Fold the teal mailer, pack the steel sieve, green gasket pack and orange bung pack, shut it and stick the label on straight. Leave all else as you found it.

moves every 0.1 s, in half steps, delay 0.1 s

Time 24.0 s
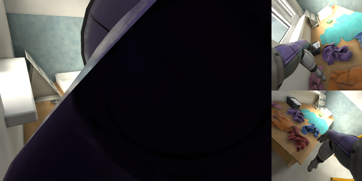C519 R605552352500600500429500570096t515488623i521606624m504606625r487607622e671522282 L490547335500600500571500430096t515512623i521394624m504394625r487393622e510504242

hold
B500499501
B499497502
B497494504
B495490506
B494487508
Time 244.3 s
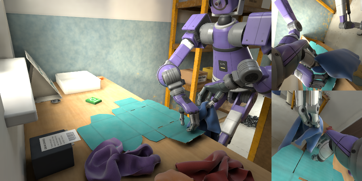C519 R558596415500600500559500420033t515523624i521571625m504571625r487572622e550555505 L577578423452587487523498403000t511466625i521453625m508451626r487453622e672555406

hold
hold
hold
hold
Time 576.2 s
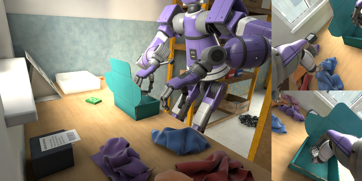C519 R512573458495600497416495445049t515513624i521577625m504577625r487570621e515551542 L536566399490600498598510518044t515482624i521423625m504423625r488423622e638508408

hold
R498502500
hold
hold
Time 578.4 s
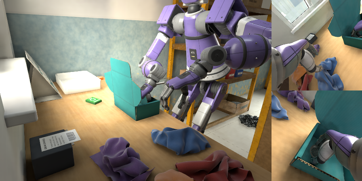C519 R510599457499600499417498445055t515510624i521580626m504580625r487574621e520555547 L536566399490600498598510518044t515482624i521423625m504423625r488423622e638508408

Rt500498500
hold
hold
hold
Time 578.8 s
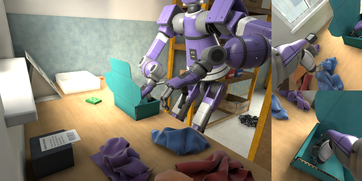C519 R510599457499600499417498445064t515507624i521585626m504585625r487586621e520555547 L536566399490600498598510518044t515482624i521423625m504423625r488423622e638508408

R500480500500500502500
R500456502499500504500
R502430502
R503412504498498502500i500501500m500501500r500501500e478484491
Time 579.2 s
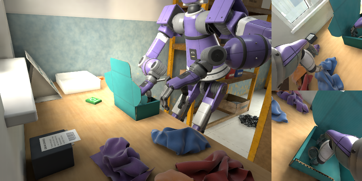C519 R510591457497600498417496445064t515507624i521586626m504585625r487586621e519554547 L536566399490600498598510518044t515482624i521423625m504423625r488423622e638508408

R502404516498496502500e471482498
R501410536500494502500t500499500i500502500m500502500r500502500e470482515
R493436558500490500500i500501500
R481464572500484500500t500499500i500501500
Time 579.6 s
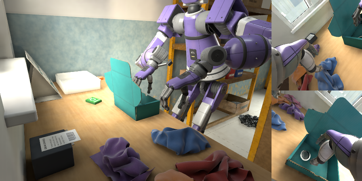C519 R510573464495600496420494441066t515507624i521587626m504587625r487588621e513550550 L536566399490600498598510518044t515482624i521423625m504423625r488423622e638507408

R470482583500482500500t500499500i500501500
R463488589500482500500t500499500m500501500r500501500
R457490592500484502500t500499500i500501500e474458619
R452492594500484502500t500498500i500501500m500502500r500502500e477444627
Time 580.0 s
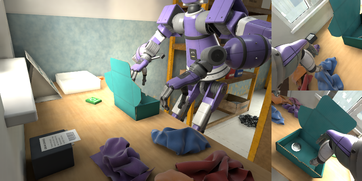C519 R502570483495600495428493431067t515506624i521588626m504588625r487589621e507545573 L536566399490600498598510518044t515482624i521423625m504423625r488423622e638507408

R445494593498484500500i500501500e485432630
R449496587498484500500i500502500
R449496579498486502500i500501500
R452498568498488502500
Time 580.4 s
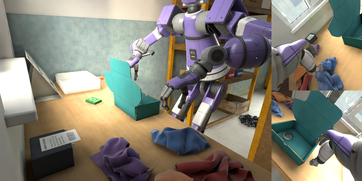C519 R491568502494600493437491423070t515504624i521590626m504589625r487590621e505529599 L536566399490600498598510518044t515482624i521423625m504423625r488423622e638508408

R454500554498492500500
R454502543500494500500t500499500i500501500m500501500r500501500
R452506530500494500500
R448510518498494500500
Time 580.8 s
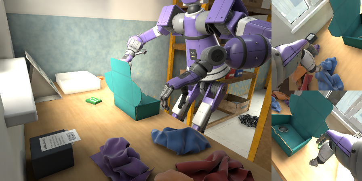C519 R481569511494600492442490419072t515504624i521590626m504590625r487591621e506518609 L536566399490600498598510518044t515482624i521423625m504423625r488423622e638508408

R436514508498496500500
R433518496500496500500
R425524485500496500500
R421526476
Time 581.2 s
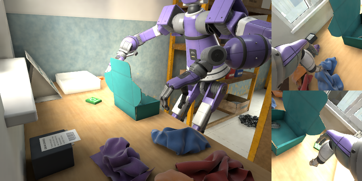C519 R466573511495600492444490418072t515503624i521590626m504590625r487591621e504519606 L536566399490600498598510518044t515482624i521423625m504423625r488423622e638508408

R418530464500498502500
R416532456500498502500t500499500m500501500r500501500e469528432
R413534447
R417534444500498502500
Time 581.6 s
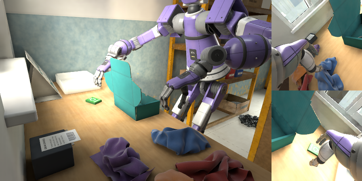C519 R448579501495599491445490417073t515503625i521590626m504591625r487591621e498525591 L536566399490600498598510518044t515482624i521423625m504423625r488423622e638508408

R450522463
hold
hold
hold
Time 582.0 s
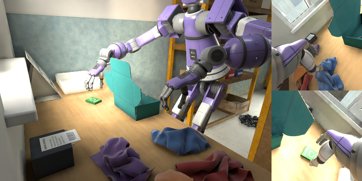C519 R442582497494599492446490416073t515503625i521590626m504591625r487592621e496527584 L536566399490600498598510518044t515482624i521423625m504423625r488423622e638508408

R490538487506504497500
R482572474509506493500
R486576474509504493500
R489554483508502497500
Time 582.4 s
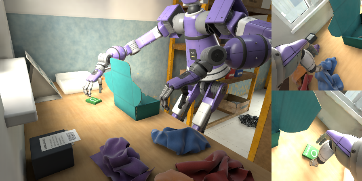C519 R439593493498600496444496417073t515503625i521590626m504591625r487592621e495531574 L536566399491600498598510518044t515482624i521423625m504423625r488423622e638508408

R495538493
R497528496502500500500
R498516500
R500510500
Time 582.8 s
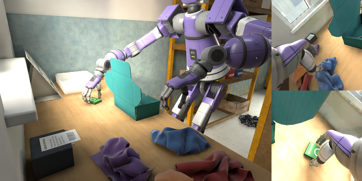C519 R439600492499600499444498417073t515503625i521590626m504591625r487592621e496533570 L536566399490600498598510518044t515482624i521423625m504423625r488423622e638508408

hold
hold
Rt500502500i500498500m500497500r500496500
Rt500508500i500493500m500491500r500491500
R500500500t500511500i500489500m500488500r500487500
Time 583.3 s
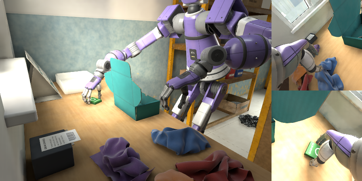C519 R439600492499600499444498417071t515504625i521589626m504589625r487589621e496534570 L536566399490600498598510518044t515482624i521423625m504423625r488423622e638508408

Rt500511500i500489500m500488500r500487500
Rt500510500i500489500m500489500r500489500
Rt500503500i500500499m501501500r501500500
Rt500511499i500499499m501501499r501500500
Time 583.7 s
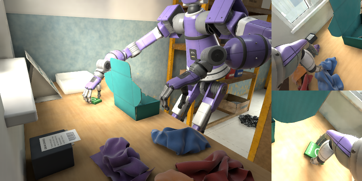C519 R439600492499600499444498417054t515509625i521578626m503578626r487577622e496534570 L536566399490600498598510518044t515482624i521423625m504423625r488423622e638508408

Rt500519498i500496499m501500499r500499500
R500498500i500493500m500496499r500498500
R500488500498500500500t500518497i500489499m500492499
R500476502
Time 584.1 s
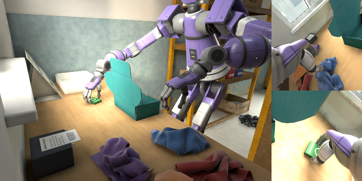C519 R439600492499600499444498417053t516513625i521581625m504581625r487580622e496533570 L536566399490600498598510518044t515482624i521423625m504423625r488423622e638508408

R503470504498500500500t499518498
R502470502498500502500t499518498
R500482502m500494499
hold
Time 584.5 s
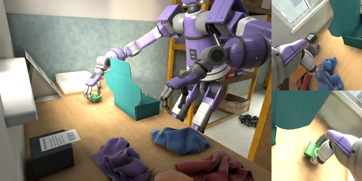C519 R439594492498600497444496418053t515512624i521579625m504580625r487580622e496532573 L536566399490600498598510518044t515482624i521423625m504423625r488423622e638508408

R500500500
hold
R502494502
R504458514498500500500
R508422527
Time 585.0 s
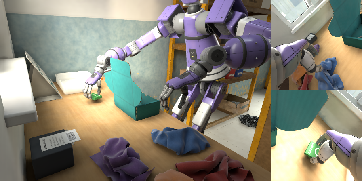C519 R439592493498600497444497417053t515512624i521579625m504580625r487580622e495531576 L536566399490600498598510518044t515482624i521423625m504423625r488423622e638508408

R520420535498500500500e497462561
R532440540498500500500
R546460548500504500500
R561472555500508498500
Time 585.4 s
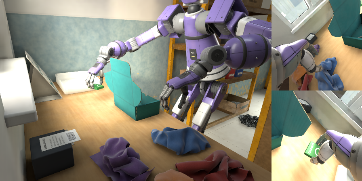C519 R444577501496600496443494418053t515512624i521579625m504580625r487580622e496524590 L536566399490600498598510518044t515482624i521423625m504423625r488423622e638508408

R572478562500512498500
R581482567500516500500
R580484563500518500500
R575488551500516498500
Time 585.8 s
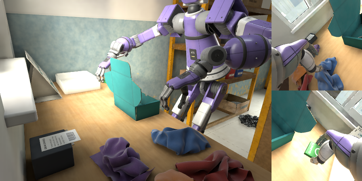C519 R460573514496600496435494424053t515512624i521579625m504580625r487580622e504517607 L536566399490600498598510518044t515482624i521423625m504423625r488423622e638508408

R555492528500516498500
R542496508502516498500
R536500482502514498500
R540502459500512500500
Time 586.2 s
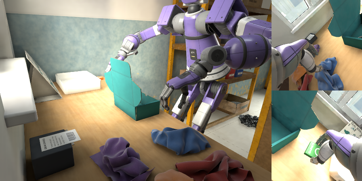C519 R471571519496600496427495432053t515512624i521579625m504580625r487580622e506516610 L536566399490600498598510518044t515482624i521423625m504423625r488423622e638508408

R549500440500510500500e488560447
R558500426500510500500e487570427
R561500420500510500500e491576412
R562500418500510500500e495576402
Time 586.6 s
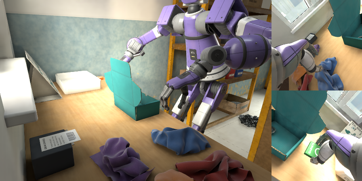C519 R482571506496600496421494438053t515512624i521579625m504580625r487580622e504530596 L536566399490600498598510518044t515482624i521423625m504423625r488423622e638508408

R558502416500508500500e500568397
R552506417502506500500e504558396
R548512414502506500500e510548395
R542516415500504500500e513538401
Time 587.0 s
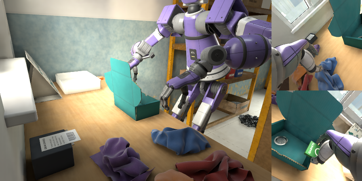C519 R494572488496600497418495443053t515512624i521579625m504580625r487580622e505543574 L536566399490600498598510518044t515482624i521423625m504423625r488423622e638508408

R526510445
R509504480
hold
hold
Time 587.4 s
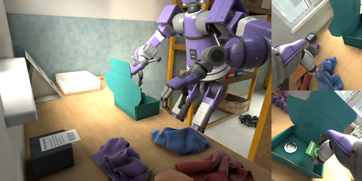C519 R499574479496600497417495444053t515512624i521579625m504580625r487580622e507546566 L536566399490600498598510518044t515482624i521423625m504423625r488423622e638508408

R493532497
R487566494
R489592496502500498500
R493602497503500495500e521516505
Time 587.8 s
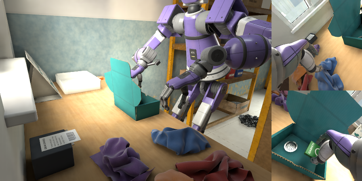C519 R497583478496600497417495444053t515512624i521579625m504580625r487580622e510548568 L536566399490600498598510518044t515482624i521423625m504423625r488423622e638508408

R498582498e514512502
R498550498500500498500
R500526500
R500514500t500514498i500493499m500495499
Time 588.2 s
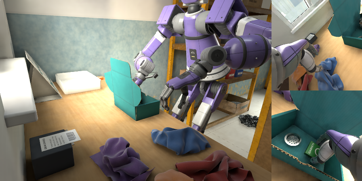C519 R497598477499600499417498444053t515512624i521579625m504580625r487580622e512550568 L536566399490600498598510518044t515482624i521423625m504423625r488423622e638508408

Rt500505500i500498500m500498500r500499500
R500502500t500499500i500501500m500501500r500501500
Rt500499500i500501500m500502500r500502500
Rt500499500i500502500m500502500r500503500
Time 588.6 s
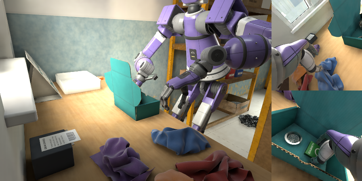C519 R497599477499600499417498444056t515510624i521581625m504581625r487581622e512551568 L536566399490600498598510518044t515482624i521423625m504423625r488423622e638508408

Rt500498500i500502500m500502500r500503500
Rt500495500i500506500m500505500r500506500
Rt500496500i500505500
Rt500499500
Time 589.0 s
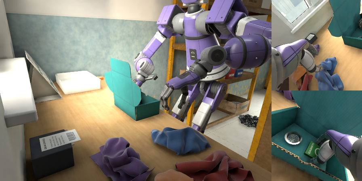C519 R497599477499600499417498444065t515506624i521586625m504586625r487587622e512551568 L536566399490600498598510518044t515482624i521423625m504423625r488423622e638508408

hold
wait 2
R500478500500500502500
R500454500499500504500
R502424502
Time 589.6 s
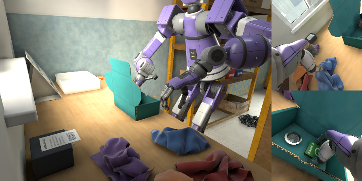C519 R497596477497600499417497444065t515507624i521587625m504586625r487588622e512550568 L536566399490600498598510518044t515482624i521423625m504423625r488423622e638508408

R503406508498502502500m500501500e476480500
R498408529498504502500e474476514
R494426554500508500500t500499500i500501500m500501500r500501500e481476535
R481446576500514500500m500501500e486474557
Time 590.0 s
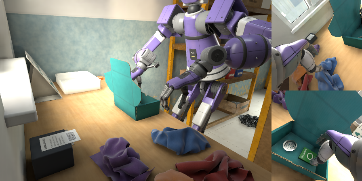C519 R496578482495600497416495446065t515507624i521587625m504587625r487588622e507546572 L536566399490600498598510518044t515482624i521423625m504423625r488423622e638508408

R469466588500520500500e493472572
R460478593502524500500e498468577
R457482590502526500500e499464573
R451484590502528502500
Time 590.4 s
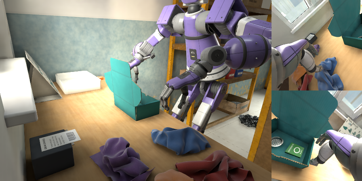C519 R489571500495600498409494459067t515506624i521588625m504588625r487588622e506539588 L536566399490600498598510518044t515482624i521423625m504423625r488423622e638507408

R447486591500530502500
R443486592500532502500
R441488592502534502500
R441490592502536502500e505446556
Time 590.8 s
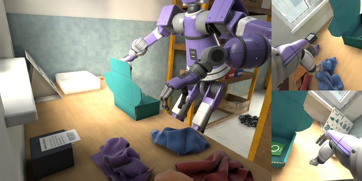C519 R478568520494600499402493481067t515506624i521588625m504588625r487588622e508529602 L536566399490600498598510518044t515482624i521423625m504423625r488423622e638507408

R441492590500534502500t500499500i500501500m500501500r500501500
R441494590500534502500
R443496590502534502500
R441496592502532502500
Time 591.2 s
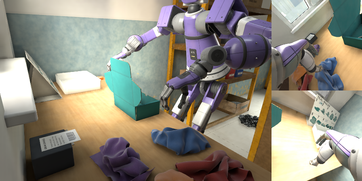C519 R465566539493600501400493507068t515505625i521588625m504589625r487589622e509517613 L536566399490600498598510518044t515482624i521423625m504423625r488423622e638507408

R443500590500530502500
R445504589500530502500
R449506587500530500500
R447510589500530502500
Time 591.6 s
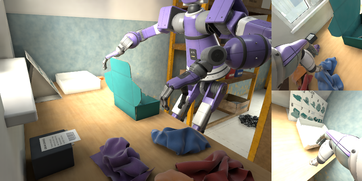C519 R452566559492600503405492529069t515505625i521588625m504589625r487589622e511506619 L536566399490600498598510518044t515482624i521423625m504423625r488423622e638507408

R447514589500530502500t500499500
R447518589502530502500e499480504
R445522589502530502500e498494500
R445526589500530502500
